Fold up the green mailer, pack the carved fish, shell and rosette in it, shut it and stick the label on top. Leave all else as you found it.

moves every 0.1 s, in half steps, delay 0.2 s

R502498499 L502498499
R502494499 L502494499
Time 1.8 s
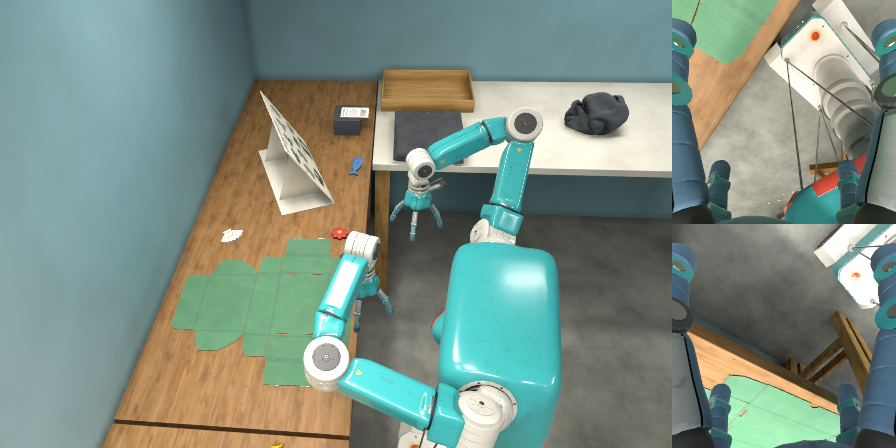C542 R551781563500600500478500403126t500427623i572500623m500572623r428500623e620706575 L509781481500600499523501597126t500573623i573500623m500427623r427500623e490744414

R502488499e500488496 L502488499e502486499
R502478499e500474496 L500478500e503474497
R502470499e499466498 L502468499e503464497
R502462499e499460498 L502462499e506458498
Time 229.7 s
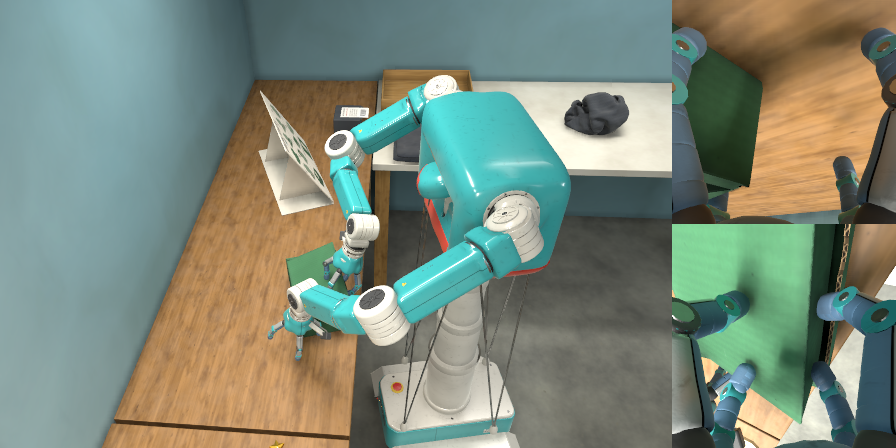C542 R494789509472596492581520445061t500462623i536500623m500537623r460500623e499729584 L463810480479596516517520403119t500567623i567500623m500434623r434500623e519721427

Rt500498500i502500500r501500500 Lm500499500
R503502501501500497500t500498500i502500500m500502500
R503506501505500485500t500501500i499500500m500499500r503500500 L501498502
R504512500506500474500t500500501i501500500m500501500r501500500
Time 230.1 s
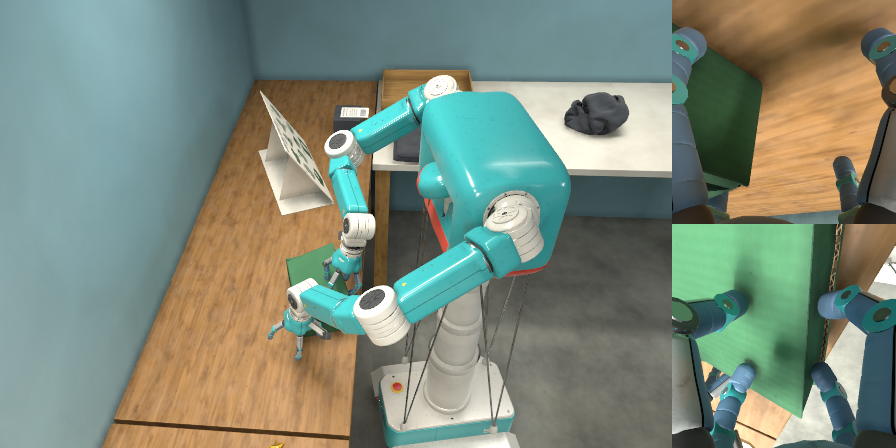C542 R494789509473596493581518445064t500461623i538500623m500538623r460500623e499729584 L463810480480597516517520403120t500567623i567500623m500433623r434500623e519721427

R504514500507500471500t500499500i503500500m500502500r499500500
R504516500507500475500t500498500
R504516500504500483500t500498500
R504516500502500488500
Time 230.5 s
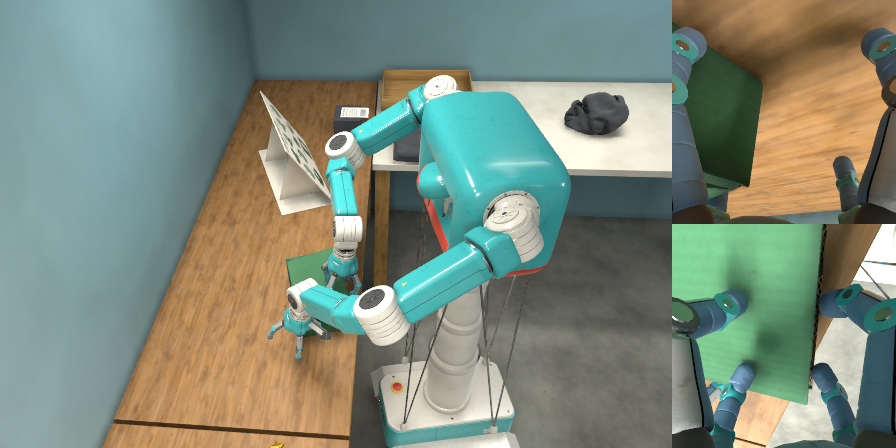C542 R495792509492600497584505445066t500460623i539500623m500540623r460500623e499730582 L463810480479596516517520403120t500567623i567500623m500433623r434500623e519721428

R504514500502500490500r499500501
R503512501503500492500
R503506501r499500501
hold
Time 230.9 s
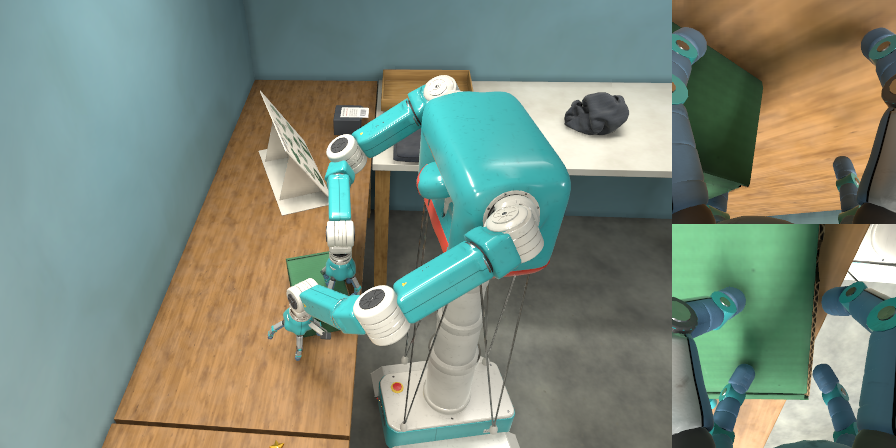C542 R495795509499600499584500445068t500459623i540500623m500540623r459500623e500731581 L463810480479596516517520403120t500567623i567500623m500433623r434500623e519721428

hold
R503480503t500495500i506500500m500506500r494500500 L492470497t500495500i496500500m500504500r504500500
R504458505t500489500i511500500m500511500r486500500 L485440495t500488500i489500500m500511500r511500500e492460486
R500442515498502501500r489500500 L488416496500498500500i489500500m500511500r511500500e490444480
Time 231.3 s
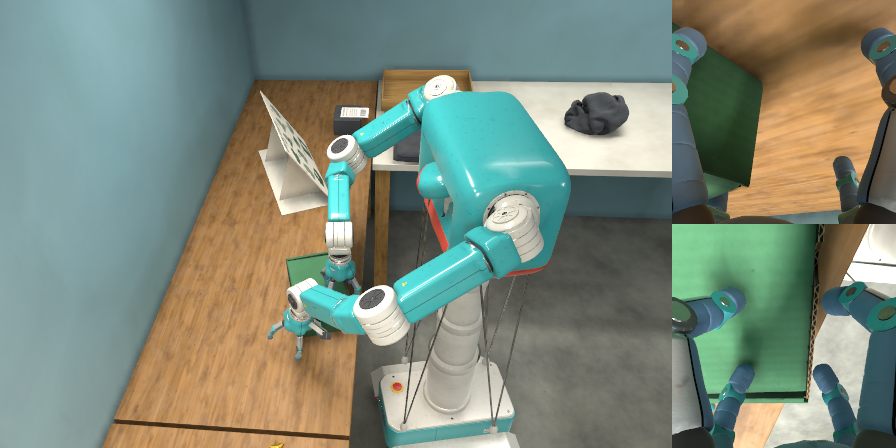C542 R495794509500600499584500445070t500458623i541500623m500541623r458500624e500731582 L463808479480597516517520403118t500566623i566500624m500434623r434500623e519720427

R495436530498508501500i507500500m500507500r494500499 L500402494t500492500i490500500m500511500r510500500
R487430547494522502500 L509392490499494503500t500495500i496500500m500504500r504500500
R478428561492536506500r501500500 L516388482500490504500i496500500m500504500r504500500
R474428572489546509500 L524384475500486504500t500502500i493500500m500507500r507500500
